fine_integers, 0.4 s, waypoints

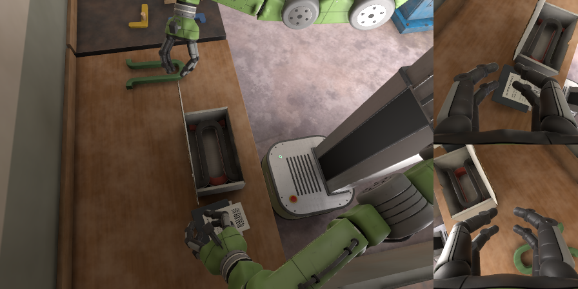R 658 -236 168, 28 58 -76, 90 -44 0, 26, tips 18 -21 147, 18 21 147, -18 21 147, -18 -21 147. L 657 230 170, 28 -58 -77, -90 -44 0, 25, tips 18 21 147, 18 -20 147, -18 -21 146, -18 21 146. Base. Camera 658 278 803, -10 -36 -93, -98 19 3
65807,-23582,16761,-22488,-14032,-8238,2613,1842,-2104,14664,1842,2109,14686,-1842,2111,14684,-1842,-2132,14703,65740,22974,17017,22507,-14080,8145,2542,1842,2098,14682,1842,-2044,14667,-1842,-2071,14636,-1842,2092,14636,0,0,0

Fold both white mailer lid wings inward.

65828,-20326,16961,-22485,-14035,-8237,1504,1842,-1604,14664,1842,1510,14686,-1842,1514,14683,-1842,-1531,14702,65757,19915,16817,22434,-14171,8131,1445,1842,1498,14682,1842,-1545,14667,-1842,-1671,14635,-1842,1692,14636,-27,0,2
